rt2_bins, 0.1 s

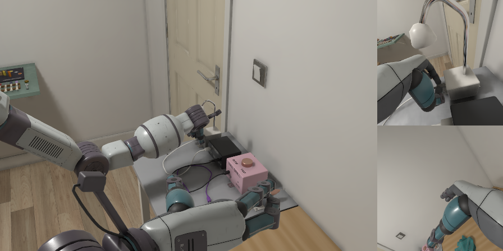R 627 -307 613, 30 92 -26, 95 -31 2, 119, tips 21 -14 152, 30 130 154, 6 130 155. L 717 702 36, 24 15 -96, 43 -90 -4, 0, tips 23 -44 133, 27 -72 136, 9 -56 79. Base. Camera 540 -753 994, 8 85 -51, 99 -10 -1

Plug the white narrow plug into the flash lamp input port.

0 128 128 128 128 128 128 0 128 128 128 128 128 128 128 128 128 129 128 128 128 128 129 255 128 128 128 128 128 128 128 128 128 128 128 128
